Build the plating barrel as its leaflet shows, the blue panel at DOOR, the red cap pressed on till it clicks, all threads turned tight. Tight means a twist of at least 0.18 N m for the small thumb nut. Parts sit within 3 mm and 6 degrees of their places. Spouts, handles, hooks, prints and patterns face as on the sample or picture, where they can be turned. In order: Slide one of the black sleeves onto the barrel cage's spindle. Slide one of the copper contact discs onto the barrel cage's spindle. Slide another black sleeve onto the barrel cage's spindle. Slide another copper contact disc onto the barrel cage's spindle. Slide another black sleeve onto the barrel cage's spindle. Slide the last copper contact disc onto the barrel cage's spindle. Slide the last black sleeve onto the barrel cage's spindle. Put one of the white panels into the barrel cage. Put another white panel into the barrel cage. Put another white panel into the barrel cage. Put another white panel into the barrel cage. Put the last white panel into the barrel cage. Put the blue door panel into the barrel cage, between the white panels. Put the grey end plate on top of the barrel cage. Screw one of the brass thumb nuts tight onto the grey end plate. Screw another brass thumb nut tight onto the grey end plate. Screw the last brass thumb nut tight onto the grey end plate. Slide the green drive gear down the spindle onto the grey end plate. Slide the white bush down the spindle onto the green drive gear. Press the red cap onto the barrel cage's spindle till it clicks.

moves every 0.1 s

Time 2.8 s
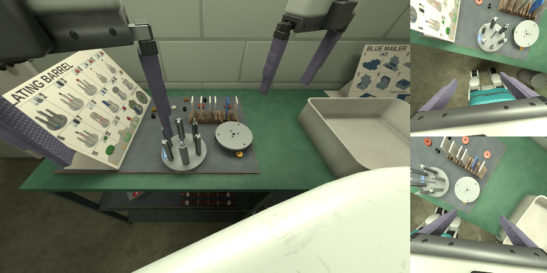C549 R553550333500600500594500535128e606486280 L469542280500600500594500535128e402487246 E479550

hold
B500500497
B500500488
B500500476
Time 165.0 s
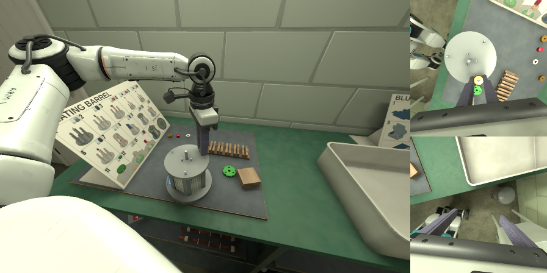C538 R615554246500600500584500446128e604491172 L498587337500600500478500597025e423516326 E532538

L500500500501551500500
L500500500501551500500e500503501
L500500500500552500500
L500500500500552500500
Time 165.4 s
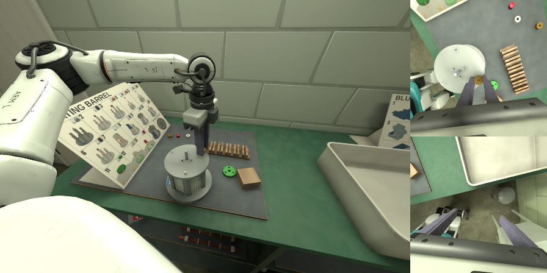C538 R615554246500600500584500446128e604491172 L498587337500600500553500585025e423519327 E532538

L500500500501551500500e500504501
L500500500501551500500
L500500500500551500500
L500500500500551500500e499501500
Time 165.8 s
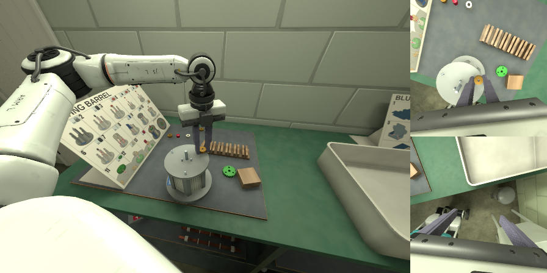C538 R615554246500600500584500446128e604491172 L498587337500600500597500522025e423521328 E532538

L500500500500551500500
L500500500500551500500
L500500500500551500500
L500500500500551500500
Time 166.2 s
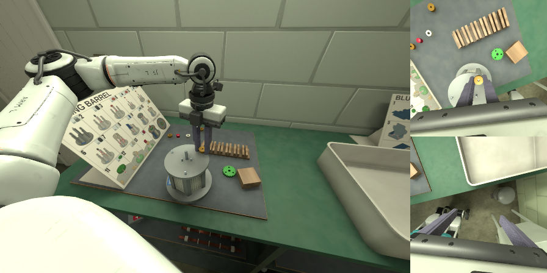C538 R615554246500600500584500446128e604491172 L498587337500600500585500447025e423523328 E532538

L500500500500552500500e498501500
L500500500500550500500
L500500500500533500500
L500500500500513500500
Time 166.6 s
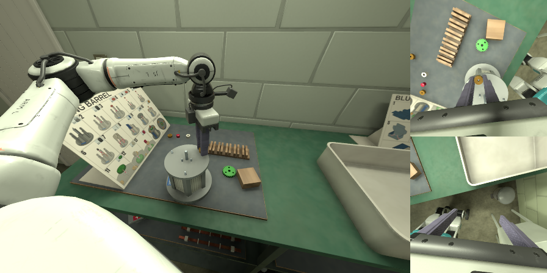C538 R615554246500600500584500446128e604491172 L498587337500600500536500407025e423524328 E532538

hold
hold
L500500500500500500510
L500500500500500500509
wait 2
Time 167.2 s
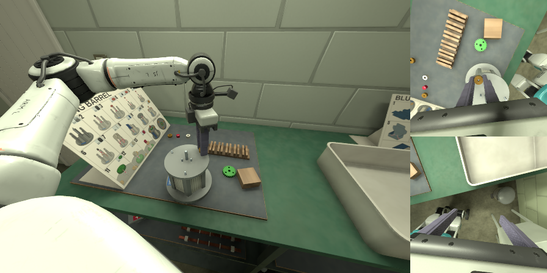C538 R615554246500600500584500446128e604491172 L498587337500600500531500405027e423524328 E532538

hold
hold
L500500500500492500500
L500500500500472500500
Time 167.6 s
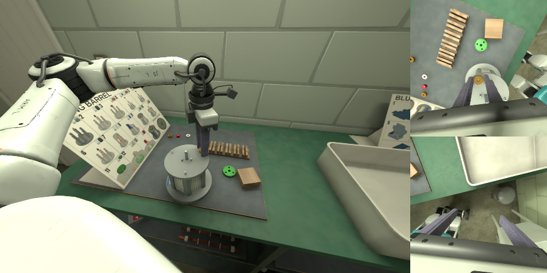C538 R615554246500600500584500446128e604491172 L498587337500600500535500406034e423524328 E532538

L500500500500455500500
L500500500500449500500e499493498
L500500500500449500500
L500499500500449500500
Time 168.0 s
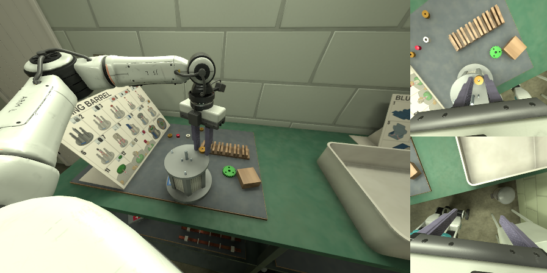C538 R615554246500600500584500446128e604491172 L498587337500600500589500454034e423522328 E532538

L500500500500449500500
L500500500500449499500
L500500500500449499500e499494498
L500500500500449500500
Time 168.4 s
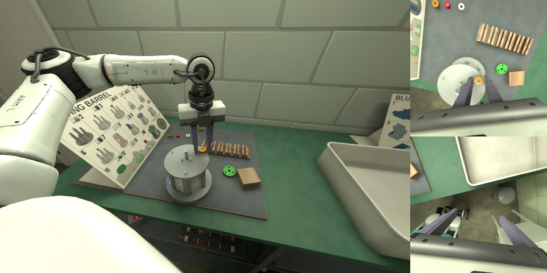C538 R615554246500600500584500446128e604491172 L498587337500600500598500521034e423520327 E532538

L500500500500449500500
L500500500500449500500
L500500500500449500500e500494498
L500500500500449500500
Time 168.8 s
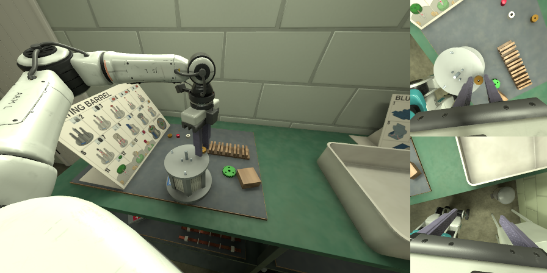C538 R615554246500600500584500446128e604491172 L498587337500600500546500589034e423518327 E532538

L500500500500449500500
L500500500500449500500e500494498
L500500500500449500500
L501500500500449500500
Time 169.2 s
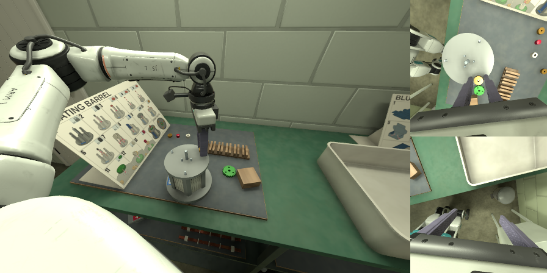C538 R615554246500600500584500446128e604491172 L498586337500600500480500598034e424516326 E532538

L500500500500449500500
L500500500501448500500e499492497
L500500500501457500500
L500500500500477500500
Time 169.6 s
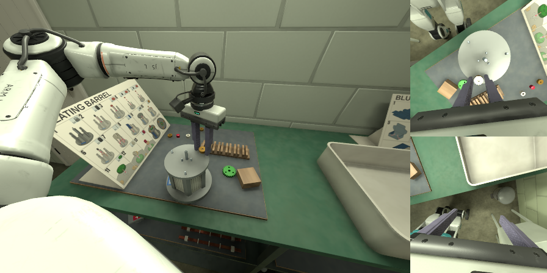C538 R615554246500600500584500446128e604491172 L498587337500600501414499551034e424514325 E532538

hold
hold
L500500500500500500466
hold
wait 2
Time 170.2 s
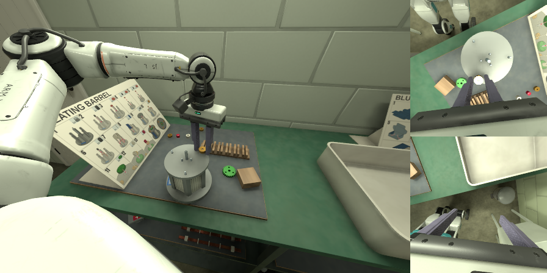C538 R615554246500600500584500446128e604491172 L498587337500600500411500545034e424514325 E532538

hold
hold
L500500499500509500500
L500500499500529500500
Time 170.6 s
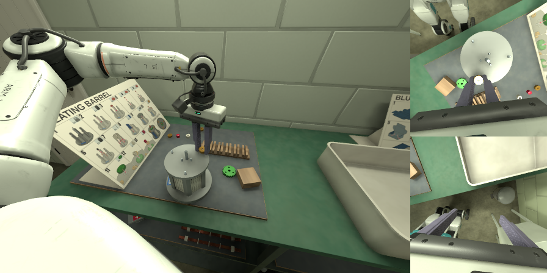C538 R615554246500600500584500446128e604491172 L498587337500600500413500550025e424514325 E532538

L500501500500546500500
L500501500500552500500e499503501
L500501500500552500500
L500501500500552500500
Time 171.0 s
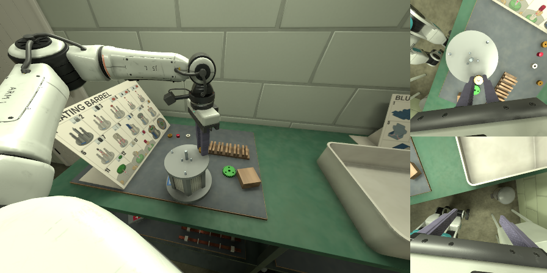C538 R615554246500600500584500446128e604491172 L498587337500600500470500595025e424516326 E532538

L499502500500553500500
L499502500500553500500e499504501
L499502500500552500500
L500502500500552500500
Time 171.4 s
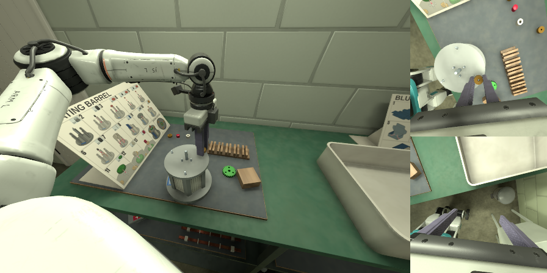C538 R615554246500600500584500446128e604491172 L498587337500600500539500592025e423518327 E532538

L500503500500553500500
L500503500500553500500e500504501
L500503501500552500500
L500503501500552500500
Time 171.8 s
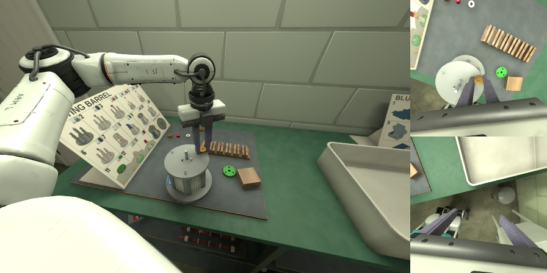C538 R615554246500600500584500446128e604491172 L498587337500600500597500526025e423520328 E532538

L500504501500547500500
L500504501500535500500
L500504501500525500500e500500500
L500504501500521500500
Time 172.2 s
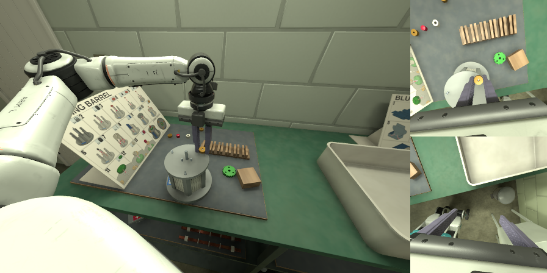C538 R615554247500600500584500446128e604491172 L498587337500600500597500474025e423522328 E532538

L500504501500520500500
L500504501500520500500
L500504501501520500500
L500504501501521500500
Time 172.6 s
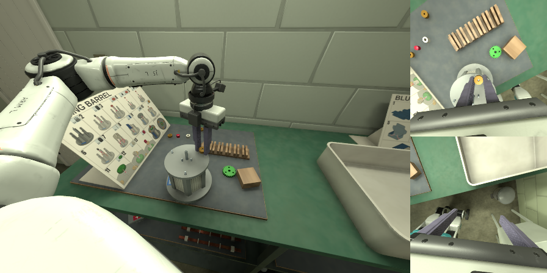C538 R615554246500600500584500446128e604491172 L498587337500600500581500442025e423523328 E532538

L500504501500521500500
L500503501500520500500
L500503500501520500500
L500503500501520500500
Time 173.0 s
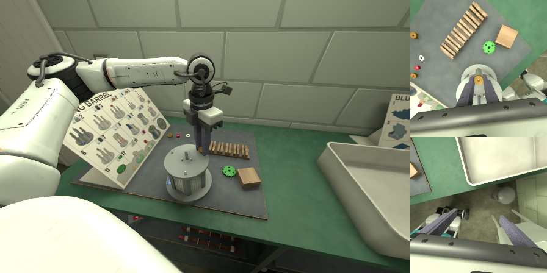C538 R615554246500600500584500446128e604491172 L498587337500600500559500419025e423524328 E532538

L500503500500520500500e500499500
L500503500501521500500
L500503500501517500500
L500503500500509500500
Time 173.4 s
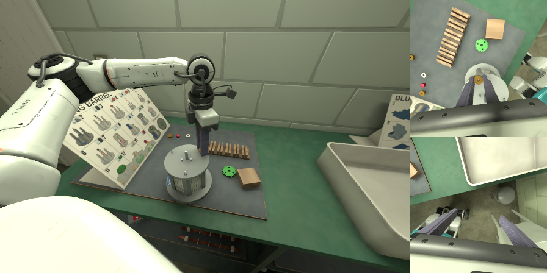C538 R615554246500600500584500446128e604491172 L498587337500600500535500406025e423524328 E532538

hold
hold
L500500500500500500500
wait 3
L500500500500500500510
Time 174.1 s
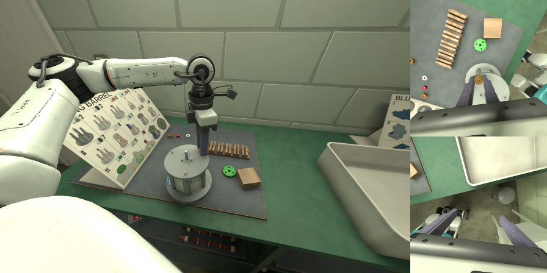C538 R615554246500600500584500446128e604491172 L498587337500600500530500405025e423524328 E532538

L500500500500500500509
hold
hold
L500500500500499500500
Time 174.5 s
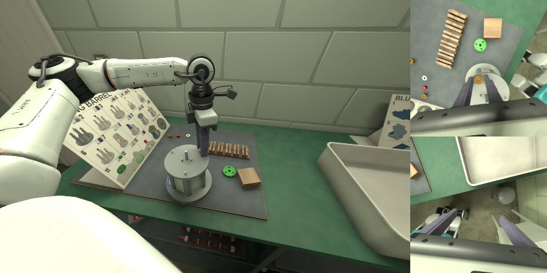C538 R615554246500600500584500446128e604491172 L498587337500600500530500405034e423524328 E532538

L500501500500486500500
L501502500501465500500
L501502500501452500500
L500501500500449500500e500495499
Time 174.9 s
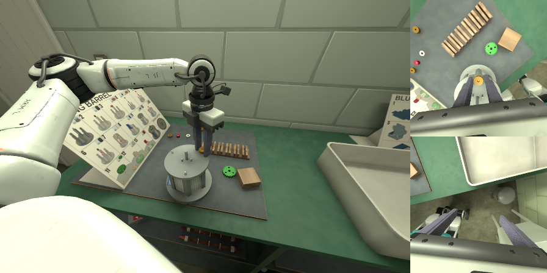C538 R615554246500600500584500446128e604491172 L498588337500600501576501435034e423524328 E532538

L500500500499449500500
L500499500500449500500
L500500501500449500500
L500500500500449499500e499494498
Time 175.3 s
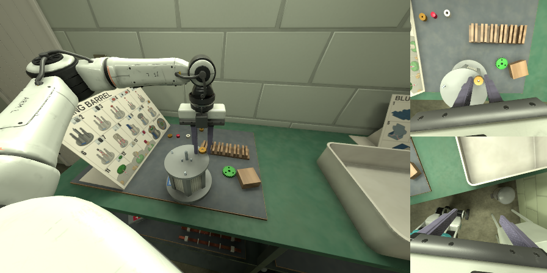C538 R615554246500600500584500446128e604491172 L498588337500600500600500507034e423523328 E532538

L500499500500449499500
L500499500500449500500
L500500500500449500500
L500500500500449500500e500494498
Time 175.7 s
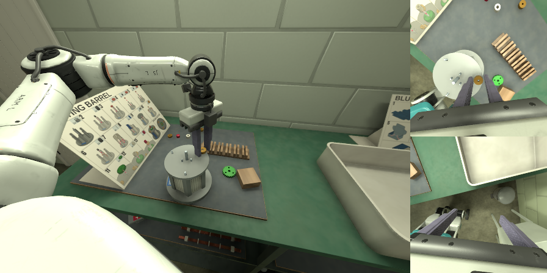C538 R615554246500600500584500446128e604491172 L498588337500600500566500575034e423521327 E532538

L499500500500449500500
L500499500500449500500
L500499500500449500500
L500500500500448500500e500493498
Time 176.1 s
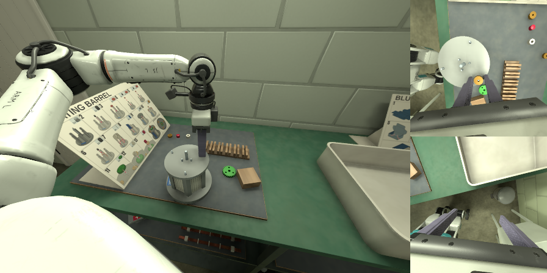C538 R615554246500600500584500446128e604491172 L498587337500600500493500600034e424518327 E532538

L500500500500448499500
L500499500500449499500
L500499500500449500500e501494498
L500500500500449500500
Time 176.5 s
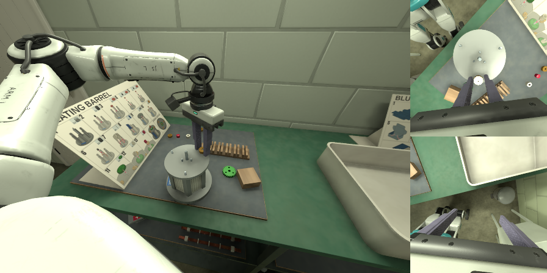C538 R615554246500600500584500446128e604491172 L498587337500600500424500565034e423516326 E532538

L501500500500463500500
L500500500500484500500
hold
L500500500500500500466
hold
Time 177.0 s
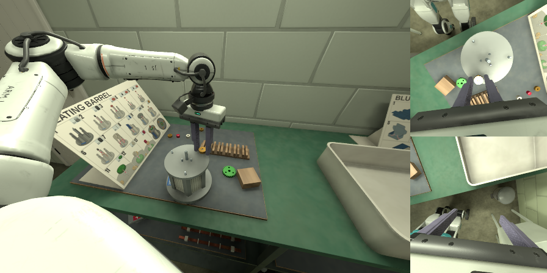C538 R615554246500600500584500446128e604491172 L498587337500600500411500545034e423515326 E532538

hold
hold
hold
hold
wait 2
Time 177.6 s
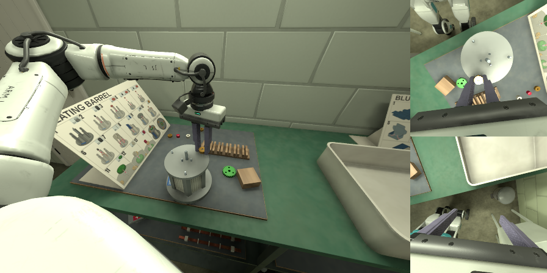C538 R615554246500600500584500446128e604491172 L498587337500600500411500545025e423515326 E532538

L500501500500505500500
L500502500500510500500
L500503500500511500500
L500504500500512500500
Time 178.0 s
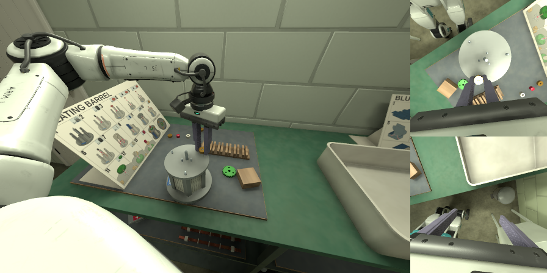C538 R615554246500600500584500446128e604491172 L498587337500600500417500555025e424515326 E532538

L500504500500516500500
L500504500500520500500e500500500
L500504500500522500500
L500504500500523500500
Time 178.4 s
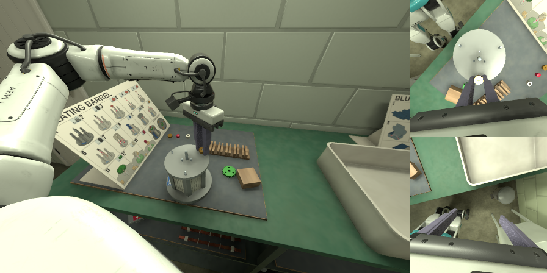C538 R615554247500600500584500446128e604491172 L498587338500600500435500576025e424516326 E532538

L500504500500523500500
L500504500500523500500
L500504500500522500500
L500504500500522500500
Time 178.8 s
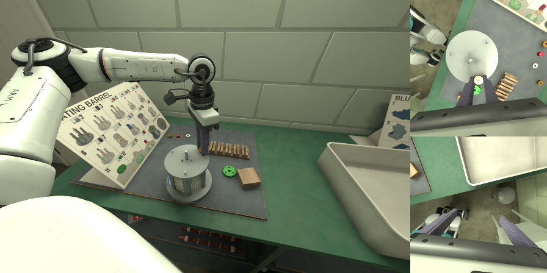C538 R615554246500600500584500446128e604491172 L498587337500600500461500592025e423517327 E532538

L500504500500523500500
L500504500500523500500
L500504500500522500500e500500500
L500504500500522500500
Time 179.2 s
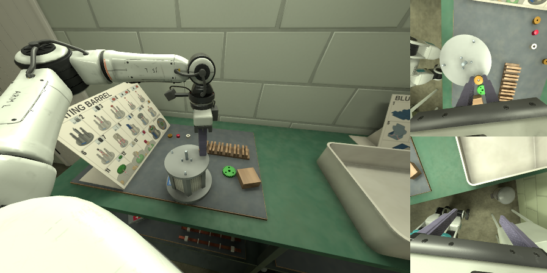C538 R615554246500600500584500446128e604491172 L498587337500600500498500600025e423518327 E532538

L500504500500523500500
L500504500501523500500
L500504500501523500500
L500504500500523500500
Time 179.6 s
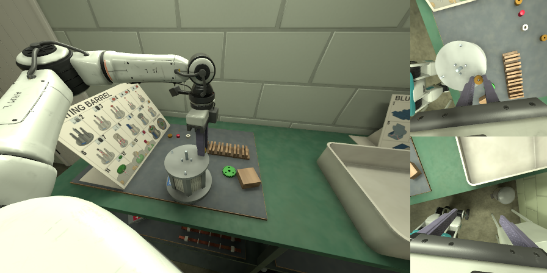C538 R615554246500600500584500446128e604491172 L498587337500600500532500595025e423519327 E532538

L500504500500522500500
L500504500501522500500
L500504500501523500500
L500504500500523500500e499500500
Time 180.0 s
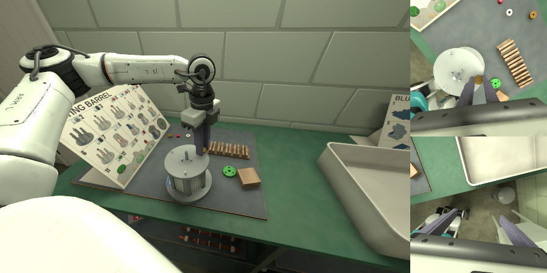C538 R615554246500600500584500446128e604491172 L498587337500600500562500578025e423520327 E532538

L500504500501523500500
L500504500501523500500
L500504500500522500500
L500504500501522500500
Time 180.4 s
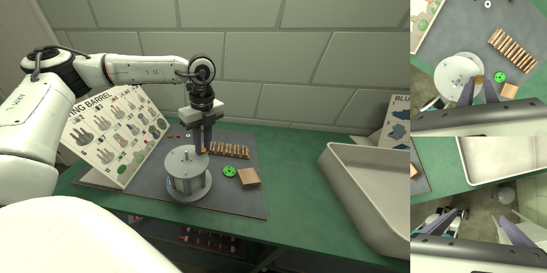C538 R615554246500600500584500446128e604491172 L498587337500600500585500553025e423521328 E532538

L500504500501523500500
L500504500500523500500
L500504500500522500500
L500504500501522500500
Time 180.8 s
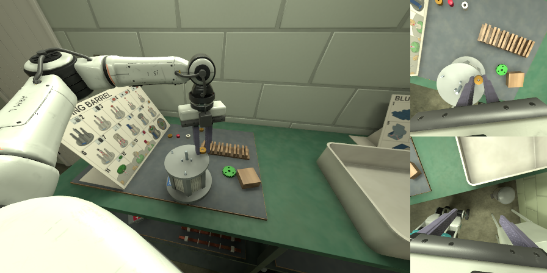C538 R615554246500600500584500446128e604491172 L498587337500600500597500526025e423522328 E532538

L500504500501523500500e498499499
L500504500500523500500
L500504500500523500500
L500504500500522500500
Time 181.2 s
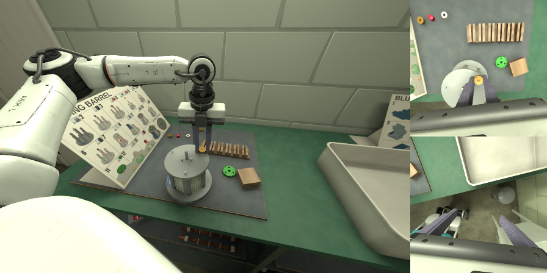C538 R615554246500600500584500446128e604491172 L498587337500600500599500487025e423522328 E532538

L500504500500522500500
L500504500500523500500
L500504500500523500500
L500504500500523500500
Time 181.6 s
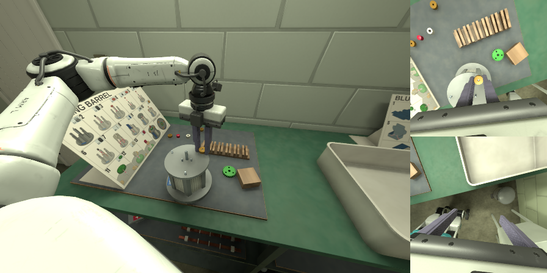C538 R615554246500600500584500446128e604491172 L498587337500600500590500456025e424523328 E532538

L500504500500523500500
L500504500500522500500e499500500
L500504500500514500500
L500504500500506500500
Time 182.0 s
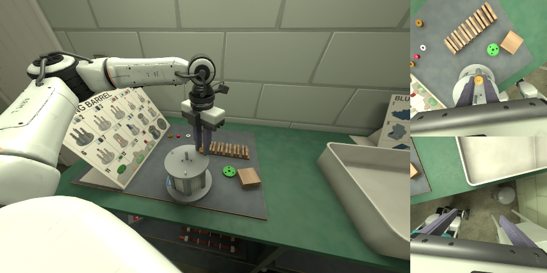C538 R615554247500600500584500446128e604491172 L498587337500600500575500434025e423523328 E532538

L500500500500499500500
hold
hold
hold
hold
